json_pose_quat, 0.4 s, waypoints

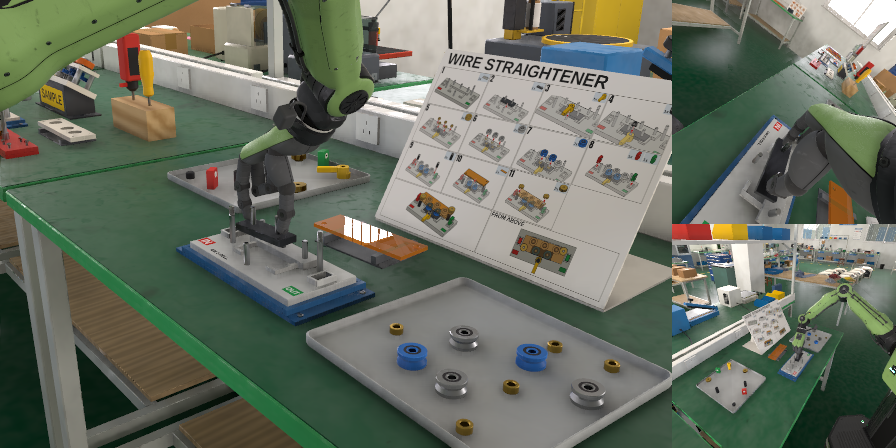R 484 -336 85, -3 4 -100, 51 86 2, 34, tips 15 13 125, 15 81 126, 6 45 63, -10 42 56. Base. Camera -395 -633 423, 91 21 -35, 22 -97 1
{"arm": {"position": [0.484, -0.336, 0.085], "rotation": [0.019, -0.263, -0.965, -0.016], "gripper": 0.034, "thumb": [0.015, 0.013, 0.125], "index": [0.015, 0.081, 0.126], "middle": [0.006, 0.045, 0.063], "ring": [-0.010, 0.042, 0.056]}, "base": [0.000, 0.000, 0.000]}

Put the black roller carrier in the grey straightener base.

{"arm": {"position": [0.485, -0.336, 0.070], "rotation": [0.018, -0.316, -0.948, -0.022], "gripper": 0.019, "thumb": [0.016, 0.027, 0.123], "index": [0.016, 0.067, 0.124], "ring": [-0.010, 0.043, 0.056]}}
